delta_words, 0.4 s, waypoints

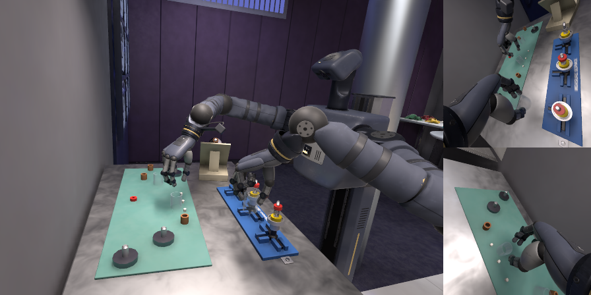R -111 326 751, 1 100 0, -66 1 -75, 30, tips 15 25 124, 24 69 126, 7 70 126, -10 40 66, -22 39 59. L 94 277 567, -1 100 -1, 84 0 -54, 29, tips 15 -25 124, 24 -69 125, 6 -69 125, -10 -41 57, -22 -41 52. Base. Camera 1281, 2 27 96, 100 -8 0

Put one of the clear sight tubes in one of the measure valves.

R left 100 down 30 away 10 cw 9 close 1t500500500i500500500m500499499r500500499l500500500 L right 66 up 22 away 28 tipaway 0 close 14t501486496i499508498m500507498r500499499l500499499 B500500500
